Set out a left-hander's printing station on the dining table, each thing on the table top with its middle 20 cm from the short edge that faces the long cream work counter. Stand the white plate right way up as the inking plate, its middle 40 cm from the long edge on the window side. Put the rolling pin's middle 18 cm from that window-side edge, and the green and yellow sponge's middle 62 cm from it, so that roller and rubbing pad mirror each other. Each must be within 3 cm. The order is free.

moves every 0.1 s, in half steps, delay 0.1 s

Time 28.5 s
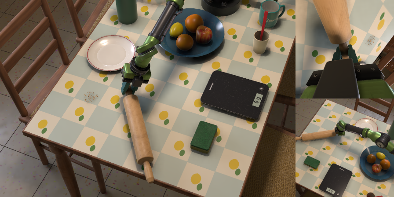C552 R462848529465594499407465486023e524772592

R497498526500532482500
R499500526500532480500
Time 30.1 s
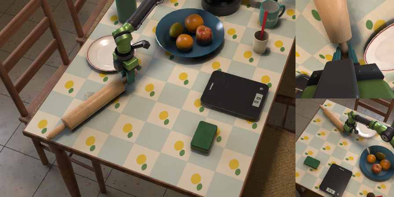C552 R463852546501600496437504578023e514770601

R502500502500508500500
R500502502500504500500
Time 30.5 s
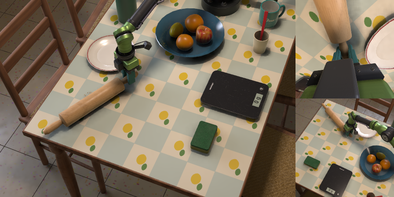C552 R464852546501600496441504581023e514769601

R500498500
hold
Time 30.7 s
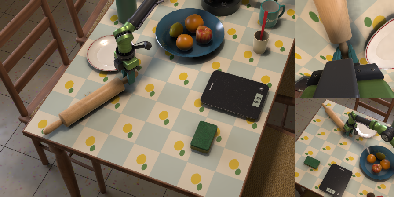C552 R464852546501600496441504581023e514769601

R500500500500500500500
hold
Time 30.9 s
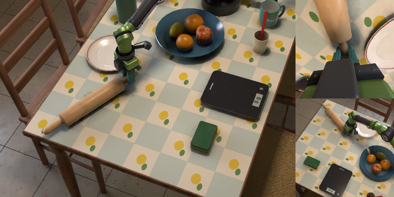C552 R464852546501600496441504581023e514769601

R500500500500500500510
R500500500500500500507
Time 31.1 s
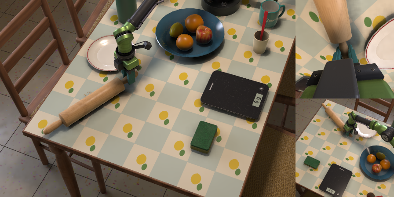C552 R464852546501600496441504581023e514769601

hold
hold
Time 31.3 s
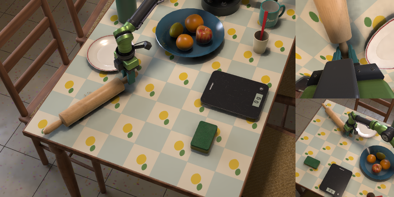C552 R464852546501600496441504581023e514769601

hold
hold
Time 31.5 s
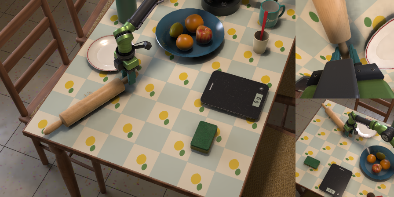C552 R463852546501600496441504581030e514769601

hold
hold
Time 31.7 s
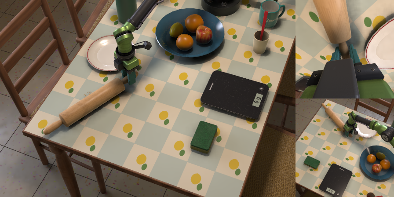C552 R464852546501600496441504581030e514769601

R500500500500500500513
hold
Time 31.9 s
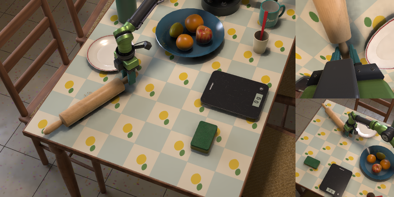C552 R464852546501600496441504581030e514769601

hold
hold
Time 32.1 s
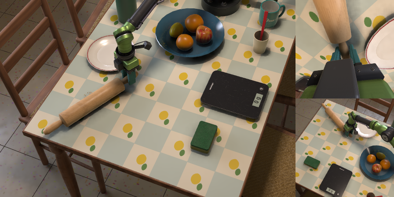C552 R464852546501600496441504581030e514769601

hold
hold
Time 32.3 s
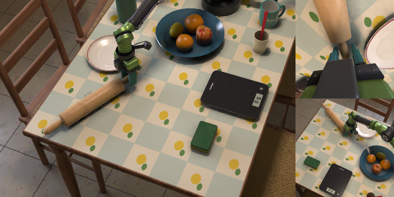C552 R464852546501600496441504581043e514769601

hold
hold
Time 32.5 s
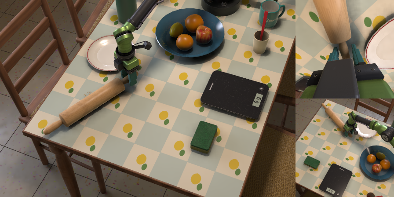C552 R464852546501600496441504581043e514769601

R500482502
R500460502502502500477
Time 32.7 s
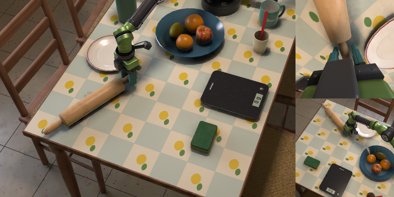C552 R464852546501600496441504581043e514769601

R499436506505500506500
R501424512512496515500
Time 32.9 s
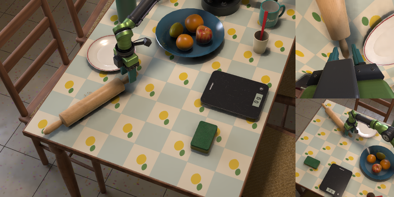C552 R463846547500600497442503581043e515767602

R504440522525490530500
R505468532539484544500
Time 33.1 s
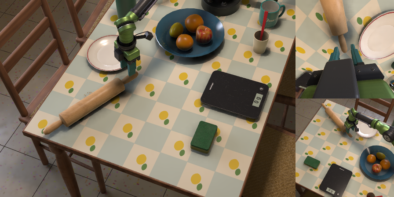C552 R464837549492600502440493580031e518763602

R506490540546482551500
R509504543548484551500
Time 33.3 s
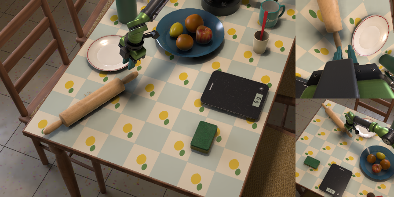C552 R464835552474595517438470573020e526759600

R513520543549484549500
R512530541551486549500
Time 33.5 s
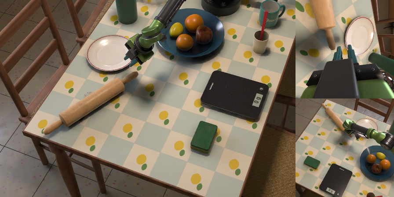C552 R465836557456584531442447562020e535758596

R512536537551488545500
R509538529546490539500
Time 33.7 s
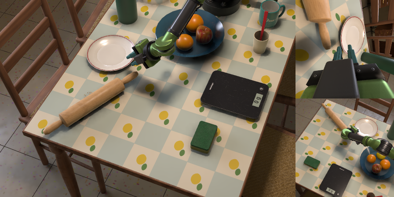C552 R467840562440567543451427547020e543761590

R506530519535494530500
R505522512522496520500
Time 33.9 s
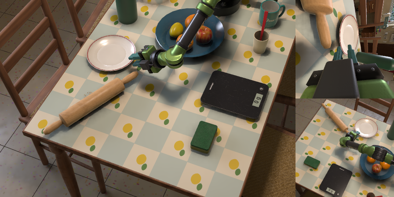C552 R468844564430551550460414532020e550769584

R503512506511498509500
hold
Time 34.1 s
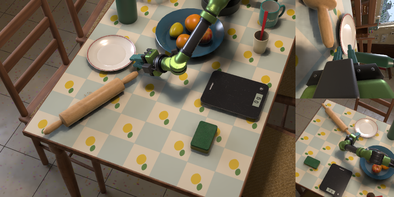C552 R468846565427543553465410526020e553774582

hold
R492510505
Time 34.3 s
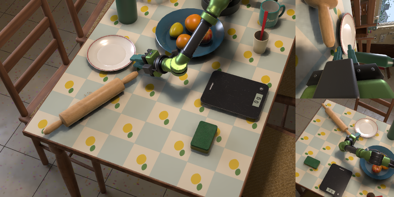C552 R468846566427542553466409525020e553776581

R485520512
R479524514
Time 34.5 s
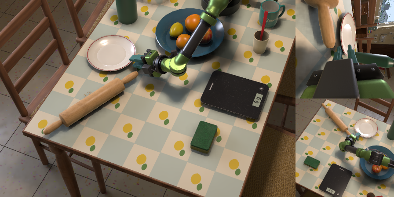C552 R467847566427543553466409525020e552776581

R479520514
R479512514
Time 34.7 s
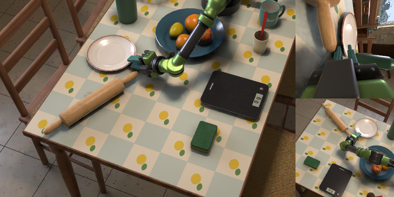C552 R465850568427543553466410525020e551777581

R482504516
R481500514
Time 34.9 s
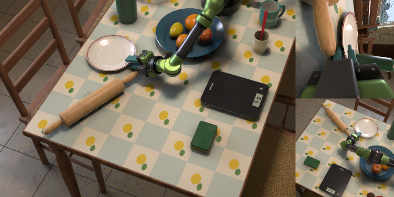C552 R462851570427543553466410525020e549778581

R483500512
hold
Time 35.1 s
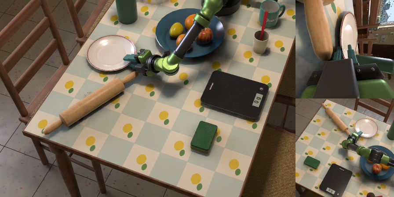C552 R460851571427543553466410525021e548778581

hold
hold
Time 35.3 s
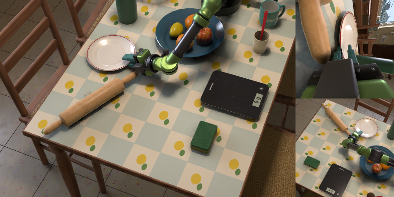C552 R460851572427543553465410525021e548778581

R500498500500500500479
hold
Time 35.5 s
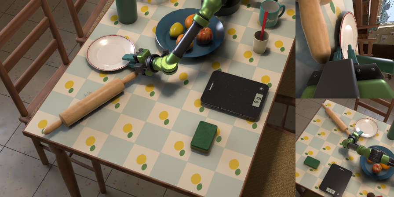C552 R460851572427543553465410525021e548778581

hold
R500500500
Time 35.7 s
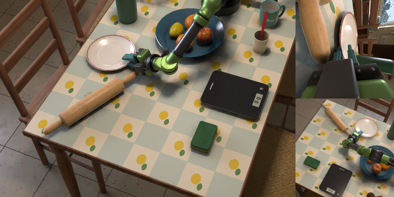C552 R460851572427543553465410525021e548778581

hold
hold
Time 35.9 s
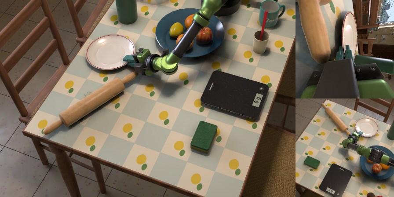C552 R460851572427543553465410525004e548778581

hold
hold
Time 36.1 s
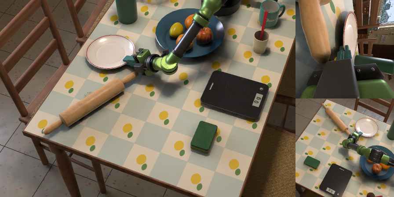C552 R460851572427543553465410525004e548778581

hold
hold
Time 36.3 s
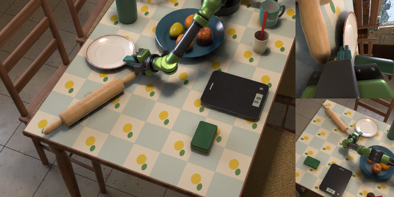C552 R460851572427543553465410525004e548778581

R500480500
R500458500
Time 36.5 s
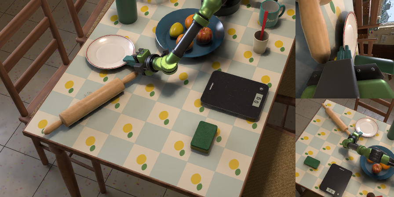C552 R460851572427543553465410525004e548778581

R500432498
R505416491502498504500
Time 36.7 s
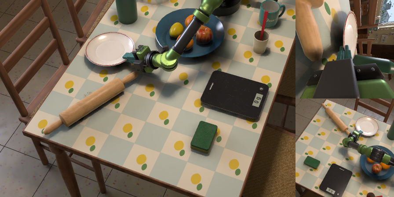C552 R460845572427544553465410526004e548775582

R518426462502488504500
R535448434502480502500
